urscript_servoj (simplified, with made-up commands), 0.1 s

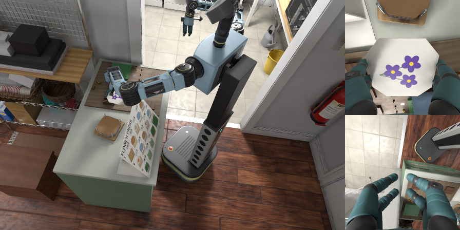R joints 75 65 -68 118 -91 100 97, 418 -255 1146, 0 0 -100, -70 71 0, 16, tips 19 -16 131, 19 16 131, -19 16 131, -19 -16 131. L joints 71 65 -96 91 -99 67 55, 463 364 945, 0 -1 -100, 90 45 0, 112, tips 19 73 127, 19 -74 126, -19 -74 126, -19 73 127. Torso joints 850. Base. Camera -329 914 2142, 30 -47 -83, -76 -65 9
right: servoj([1.3156, 1.1349, -1.1910, 2.0619, -1.5962, 1.7479, 1.6939])
right: rq_move(219)
right: set_thumb([0.019, -0.016, 0.131])
right: set_index([0.019, 0.016, 0.131])
right: set_middle([-0.019, 0.016, 0.131])
right: set_ring([-0.019, -0.016, 0.131])
left: servoj([1.2418, 1.1360, -1.6798, 1.5894, -1.7212, 1.1626, 0.9523])
left: rq_move(0)
left: set_thumb([0.019, 0.073, 0.127])
left: set_index([0.019, -0.074, 0.126])
left: set_middle([-0.019, -0.074, 0.126])
left: set_ring([-0.019, 0.073, 0.127])
set_torso([0.850])
set_base([0.000, 0.000, 0.0000])

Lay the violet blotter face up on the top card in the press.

right: servoj([1.3159, 1.1341, -1.1912, 2.0615, -1.5967, 1.7487, 1.6942])
left: servoj([1.2082, 1.2469, -1.6838, 1.5092, -1.6670, 1.1095, 0.7183])
left: set_thumb([0.019, 0.068, 0.129])
left: set_index([0.019, -0.068, 0.129])
left: set_middle([-0.019, -0.066, 0.130])
left: set_ring([-0.019, 0.066, 0.130])
set_base([0.000, 0.000, -0.0004])
